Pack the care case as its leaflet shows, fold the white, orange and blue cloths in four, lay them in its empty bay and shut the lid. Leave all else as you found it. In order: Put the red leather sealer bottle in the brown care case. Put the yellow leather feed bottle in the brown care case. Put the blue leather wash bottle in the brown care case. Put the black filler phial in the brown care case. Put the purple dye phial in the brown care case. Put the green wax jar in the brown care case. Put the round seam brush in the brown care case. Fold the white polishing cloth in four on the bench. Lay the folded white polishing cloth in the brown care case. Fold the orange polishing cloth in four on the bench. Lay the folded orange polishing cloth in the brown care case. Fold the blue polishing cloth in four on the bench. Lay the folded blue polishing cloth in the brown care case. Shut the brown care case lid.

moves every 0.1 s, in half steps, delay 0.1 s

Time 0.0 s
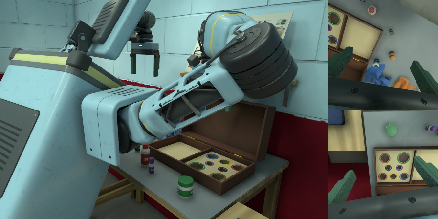C514 R535544426500600500419500558110e538504350 L479528497499600500419500558110e409498519

hold
R496502503 L492502503
R490506506500502500493 L481504507500502500500
R476512513500504500500 L460508514500504500500
R462518520500506500495 L437514525500506500500
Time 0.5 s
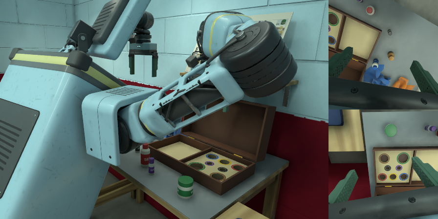C514 R533545427500600500419500559103e538503351 L475529499499600500419499559110e405499522

R453522524500506500500 L418518532500506500500
R452524526500506500494 L413518534500506500500e415516539
R452524526500508500500 L414518532500508500500e413518534
R450524527500508500495 L412518531500508500500e415524530
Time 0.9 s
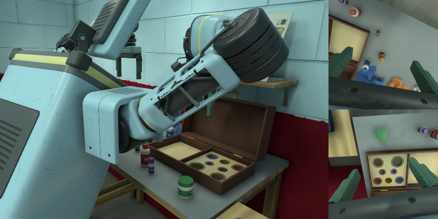C514 R523550433500600500423500563092e535496357 L457533506500600500423500563110e388502530

R451524528500508500500 L414520532499508502500e416528527
R451526528502508501495 L413520534499508502500
R452526526502508501500 L413518534500508500500
R450524525499506502494e496480545 L414518532500506500500
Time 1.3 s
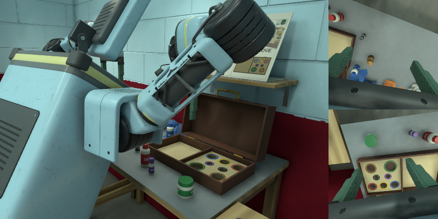C514 R512555438500600500427500568082e532488365 L438537512500600500427500568110e369509535

R450524525499506502500e511492552 L412518531500506500500
R452524526500508500495e518500555 L414520532499508502500
R454524527500508500500e515498558 L416518533501508503500
R455524525502506501500e508496557 L418518532502506501500
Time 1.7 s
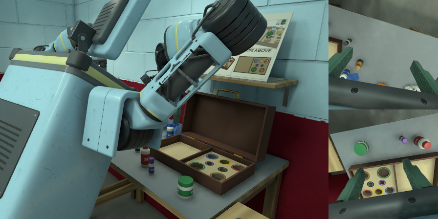C514 R502561444500600499430501572071e534487377 L419541519500600500430500572110e350518535

R461520521502506501500e504496546 L431514525500506500500
R473512514e504500533 L455510516
R488508507e505502518 L476506509
hold
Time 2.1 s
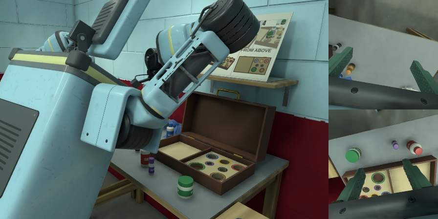C514 R495564447500600500432500574071e534486385 L408544523500600500432501574110e340524532

L500500500
hold
R500498500500500500497
R497502505
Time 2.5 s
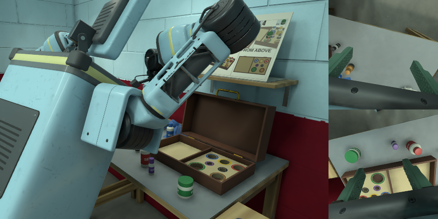C514 R495564447500600500432500574068e535486385 L408544523500600500432500574110e340524532

R493510514500500500494e504502524
R485522533e510508553
R477532553500500500494e511516583
R475532557e516526587
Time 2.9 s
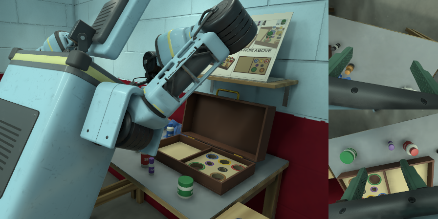C514 R492568454500600500433500574056e536488396 L408544523500600500432500574110e340524532

R480524542e526542570
R486518529e537556557
R487518527e543572558
R487518527e547596564
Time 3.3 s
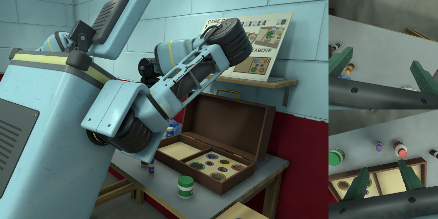C514 R488573462500600500433500574056e543500411 L408544523500600500432500574110e340524532

R490516526500500500494e547620569
R496510518e538610551
Re517558524
R498500499502500501500
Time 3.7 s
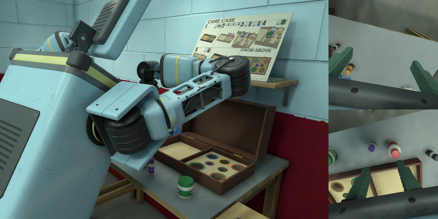C514 R487575466500600500433500574050e550520421 L408544523500600500432500574110e340524533

R499500497
hold
hold
hold
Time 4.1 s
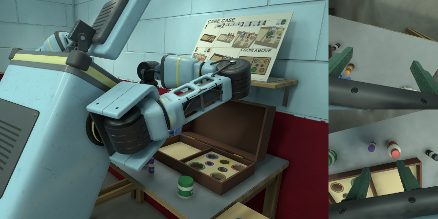C514 R487575465500600500433500574050e550520421 L408544523500600500432500574110e340524532

R504496497498504499500
R511492492499510497505
R520486485500518496500
R528480478500526496509
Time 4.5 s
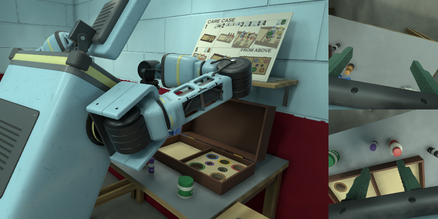C514 R489573464502600500438501579055e550518418 L408544523500600500432500574110e340524532

R534476474500530496500e511490459
R535476472500532496504e509492458
R534476474498532495500e508490460
R534474474499532493505e506490461
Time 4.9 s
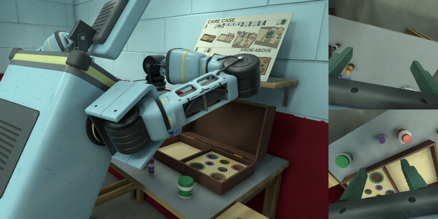C514 R497568458505600499458503591064e553516409 L408544523500600500432500574110e340524532

R536474475499532493500
R537476473499530493504
R534476474498530495500
R534474474500532496504
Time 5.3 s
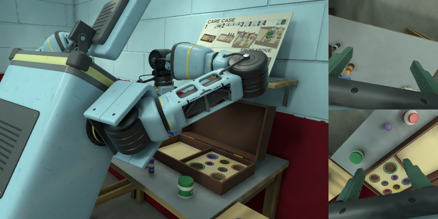C514 R505563452509600497481505598073e554514400 L408544523500600500432500574110e340524532

R534474474501532494500
R535474472499532493505
R535476472498532495500
R534476474498532495504e494484457
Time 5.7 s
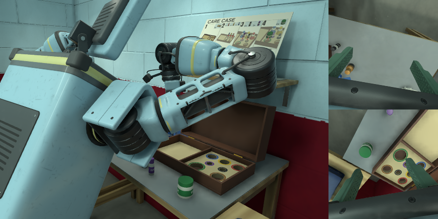C514 R512557447512599494505506600082e554512391 L408544523500600500432500574110e340524532

R534476474499530493500e488476455
R534474474499530493505e488478456
R535474472499532493500e488482456
R535474472499532493504e487484458
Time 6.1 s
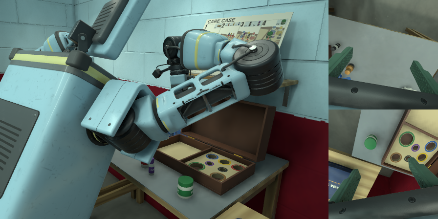C514 R520552441515598490529505596091e551508381 L408544523500600500432500574110e340524532

R534474474498532495500e488486461
R534474474500532496505e485486462
R533476473501530494500e484486464
R533474472499532493504e483486465
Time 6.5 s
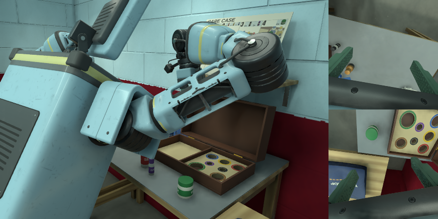C514 R527546435515598486551504586100e548505373 L408544523500600500432500574110e340524532

R534474474499532493500e483486470
R534476474499530493504e482486472
R533476473499530493500e482486472
R532476475500528496500e481486475
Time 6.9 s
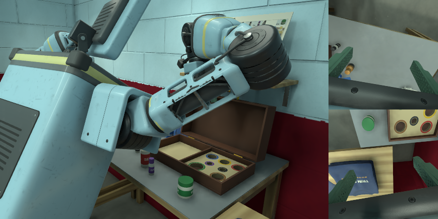C514 R535541429516597482570502572108e545502366 L408544523500600500432500574110e340524532

R524482483500522496500e484488482
R514490489499514497500e489490490
hold
hold
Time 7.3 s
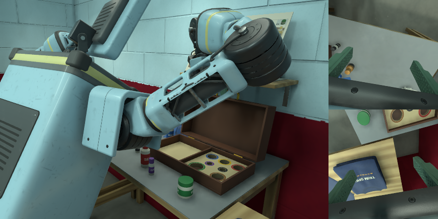C514 R538538427516597480577501563108e542500363 L408544523500600500432500574110e340524532

R500500500
hold
L499500502
L498496513503498499500
L498492528503492499500
L497486552506484496500
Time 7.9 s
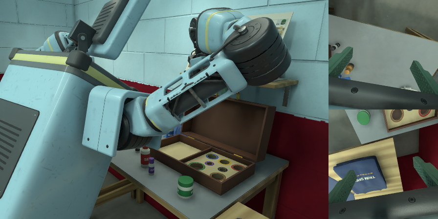C514 R538538427516597480577501564108e542500364 L408543525500600501431500573110e339524532

L495480575509476495500e490494493
L494476586509472495500e492484489
L495474590512472494500e497484492
L494474592512472494500e504488497
